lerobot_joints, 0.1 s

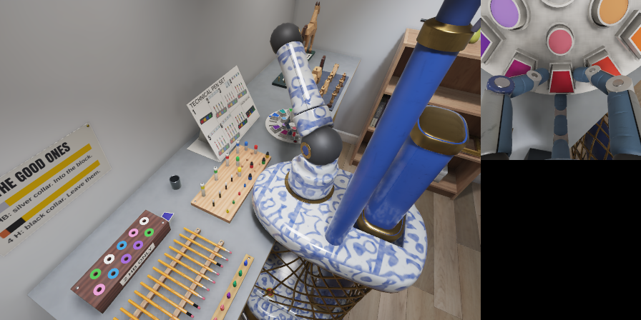R joints 38 51 -37 111 52 37 77, 224 -398 33, 1 0 -100, -99 12 -1, 35, tips 0 -26 147, 23 13 146, -21 12 147. Torso joints 580. Base. Camera 10 593 822, 33 -63 -70, -88 -47 2
{"j1.pos": 38.1, "j2.pos": 50.8, "j3.pos": -37.3, "j4.pos": 111.1, "j5.pos": 52.4, "j6.pos": 36.8, "j7.pos": 77.2, "grip.pos": 25, "thumb_x.pos": 0.0, "thumb_y.pos": -25.6, "thumb_z.pos": 146.6, "index_x.pos": 23.4, "index_y.pos": 12.8, "index_z.pos": 146.5, "middle_x.pos": -21.3, "middle_y.pos": 11.9, "middle_z.pos": 146.6, "t1.pos": 580.1, "forward.pos": 0.0, "left.pos": 0.0, "turn_left.pos": 0.0}

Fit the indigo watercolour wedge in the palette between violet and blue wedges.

{"j1.pos": 37.5, "j2.pos": 50.0, "j3.pos": -38.0, "j4.pos": 111.4, "j5.pos": 51.8, "j6.pos": 37.4, "j7.pos": 77.8, "grip.pos": 26, "thumb_x.pos": 0.0, "thumb_y.pos": -25.9, "thumb_z.pos": 146.6, "index_x.pos": 24.0, "index_y.pos": 13.0, "index_z.pos": 146.5, "middle_x.pos": -22.7, "middle_y.pos": 13.0, "middle_z.pos": 146.5, "t1.pos": 580.2, "forward.pos": 0.0, "left.pos": 0.2, "turn_left.pos": 0.0}
